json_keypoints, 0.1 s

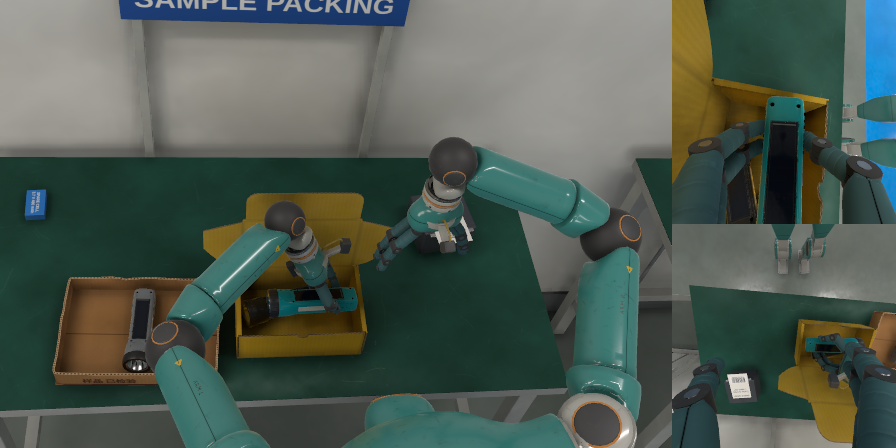R 425 -111 1123, 1 0 -100, 0 100 0, 126, tips 0 -75 146, 12 74 147, -12 74 147. L 502 2 894, -18 -42 -89, -98 6 17, 34, tips 0 25 145, 12 -26 147, -12 -26 147. Base. Camera -315 347 2250, 57 -23 -79, -23 -97 11
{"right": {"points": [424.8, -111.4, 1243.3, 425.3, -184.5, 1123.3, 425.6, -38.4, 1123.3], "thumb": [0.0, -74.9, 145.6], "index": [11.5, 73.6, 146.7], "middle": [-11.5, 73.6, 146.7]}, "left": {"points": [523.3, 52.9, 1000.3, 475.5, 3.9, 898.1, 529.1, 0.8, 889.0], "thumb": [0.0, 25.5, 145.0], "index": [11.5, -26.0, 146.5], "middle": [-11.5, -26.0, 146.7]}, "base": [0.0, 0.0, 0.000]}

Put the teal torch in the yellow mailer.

{"right": {"points": [424.8, -111.4, 1243.5, 425.4, -184.5, 1123.5, 425.6, -38.4, 1123.5]}, "left": {"points": [525.8, 53.2, 966.9, 478.8, 5.0, 865.6, 517.4, 2.8, 856.5], "thumb": [0.0, -5.1, 130.9], "index": [11.5, 0.0, 137.6], "middle": [-11.5, 0.9, 136.7]}}
